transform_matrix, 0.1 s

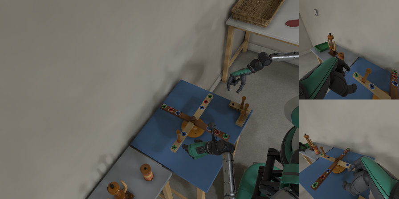R 426 -242 244, 1 64 -77, 100 1 2, 19, tips 15 23 124, 15 71 126, 7 44 74, -10 40 66, -21 39 59. L 534 146 232, 45 -45 -77, -71 -71 0, 28, tips 16 -17 125, 16 -77 126, 7 -43 74, -10 -40 66, -21 -39 59. Base. Camera 314 674 1401, 36 -48 -80, -89 -43 -15
right matrix: -0.019 1.000 0.006 0.426 0.770 0.011 0.638 -0.242 0.637 0.016 -0.770 0.244; gripper: 0.019; thumb: 0.015 0.023 0.124; index: 0.015 0.071 0.126; middle: 0.007 0.044 0.074; ring: -0.010 0.040 0.066; little: -0.021 0.039 0.059
left matrix: 0.544 -0.706 0.453 0.534 -0.541 -0.708 -0.455 0.146 0.642 0.002 -0.767 0.232; gripper: 0.028; thumb: 0.016 -0.017 0.125; index: 0.016 -0.077 0.126; middle: 0.007 -0.043 0.074; ring: -0.010 -0.040 0.066; little: -0.021 -0.039 0.059
base: 0.000 0.000 0.000

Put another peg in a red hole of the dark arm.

right matrix: -0.020 1.000 -0.001 0.397 0.770 0.016 0.638 -0.286 0.638 0.012 -0.770 0.224; gripper: 0.020; index: 0.015 0.071 0.125
left matrix: 0.543 -0.706 0.454 0.534 -0.540 -0.708 -0.454 0.146 0.642 0.001 -0.766 0.233; middle: 0.006 -0.044 0.073; ring: -0.010 -0.040 0.065
